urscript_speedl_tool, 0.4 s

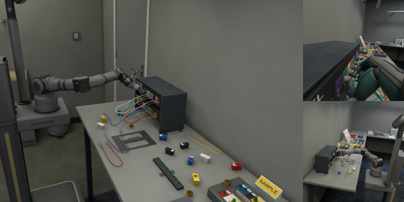R -19 520 1454, 68 72 13, 36 -17 -92, 3, tips 15 27 90, 15 48 91, 5 36 62. Base. Camera 706, 2 36 93, 100 -5 0

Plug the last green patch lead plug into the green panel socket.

speedl(in_tool([0.000, 0.000, 0.000, 0.00, 0.00, 0.00]), a=5)
rq_move(255)
set_thumb([0.003, 0.020, -0.010])
set_index([0.004, -0.018, -0.011])
set_middle([0.000, 0.000, -0.011])
set_base([0.000, 0.000, 0.000])
